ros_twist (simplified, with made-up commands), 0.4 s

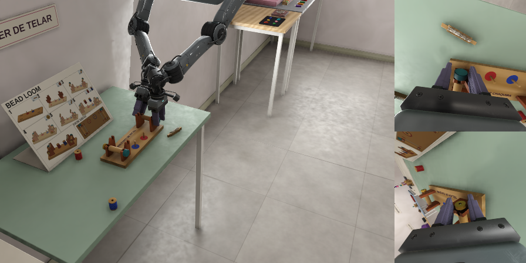R 600 -55 58, 70 2 -71, -71 -2 -70, 35. L 599 59 60, -1 0 -100, 100 2 -1, 41. Base. Camera 1778 798 952, -75 -35 -57, -43 90 1

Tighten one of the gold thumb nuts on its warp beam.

right_twist: {linear: {x: 0.000, y: 0.000, z: 0.000}, angular: {x: 0.00, y: -0.01, z: 0.00}}
right_gripper: {position: 0.000}
left_twist: {linear: {x: 0.000, y: -0.001, z: 0.000}, angular: {x: -0.01, y: -0.01, z: -0.01}}
left_gripper: {position: 0.001}
cmd_vel: {linear: {x: 0.000, y: 0.000}, angular: {z: 0.000}}
